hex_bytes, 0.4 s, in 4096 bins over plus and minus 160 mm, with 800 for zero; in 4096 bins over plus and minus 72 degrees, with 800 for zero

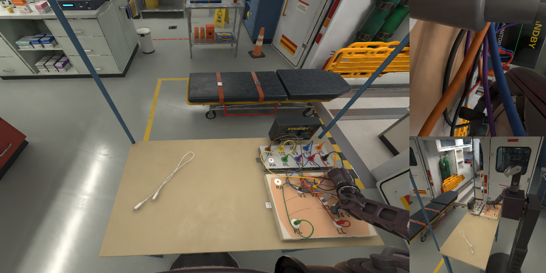R 567 652 297, 76 55 34, -38 -5 92, 1, tips 12 28 90, 15 47 92, 6 37 53, -9 36 47, -19 35 43. Base. Head -2 52. Camera 1559, 0 79 62, 100 0 0

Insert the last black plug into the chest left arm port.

82E7F181F800800800FFF8008008008008008008008008008027FF7F4800800800800800800800800
